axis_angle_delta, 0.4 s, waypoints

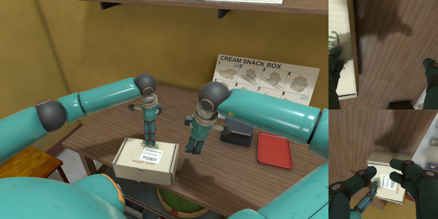R 453 -168 178, 25 22 -94, -96 -5 -27, 20, tips 0 -19 146, 12 18 147, -12 18 146. L 579 0 109, 24 1 -97, 97 5 24, 126, tips 0 75 146, 12 -74 146, -12 -74 146. Base. Camera -38 -223 676, 77 22 -59, 25 -97 -4

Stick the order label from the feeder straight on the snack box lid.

right position: 0.0 0.0 -0.1; rotation: 0.04 1.00 -0.01 0.1; gripper: 2.0; thumb: 0.0 0.0 0.0; index: 0.0 0.1 0.0; middle: 0.0 0.1 0.1
left position: 0.0 0.0 -0.7; rotation: 0.17 0.95 0.25 0.1; thumb: 0.0 0.0 0.0; index: 0.0 0.0 0.0; middle: 0.0 0.0 0.0
base: 0.0 0.0 0.0
